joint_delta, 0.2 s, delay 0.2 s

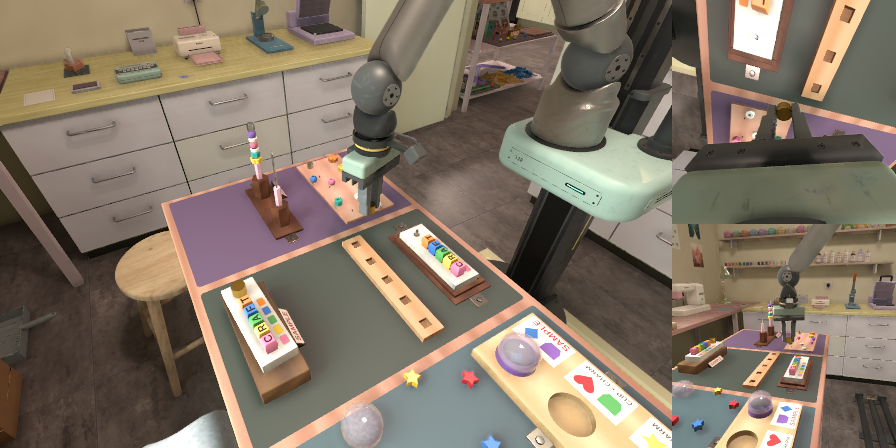R joints 14 35 12 108 -12 38 -105, 537 -43 66, 1 0 -100, 94 34 0, 21. Torso joints 491. Camera 859 415 495, -36 -67 -65, -87 49 -2

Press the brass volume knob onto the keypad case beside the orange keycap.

R403447471596532453695479
